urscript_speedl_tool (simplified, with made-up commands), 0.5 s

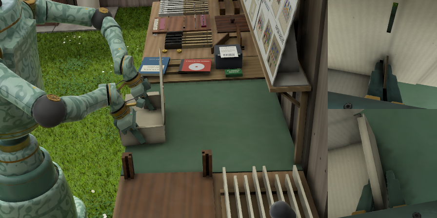R -142 930 1368, 47 88 2, 4 1 -100, 15. L -115 941 1604, 43 90 0, -1 0 100, 2. Base. Camera 1759, -3 51 86, 100 7 0

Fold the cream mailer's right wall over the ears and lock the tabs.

right: speedl(in_tool([-0.021, 0.008, 0.029, 0.00, -0.01, -0.08]), a=5)
right: rq_move(223)
left: speedl(in_tool([0.000, 0.000, 0.000, 0.00, 0.00, 0.00]), a=5)
left: rq_move(255)
set_base([0.000, 0.000, 0.000])
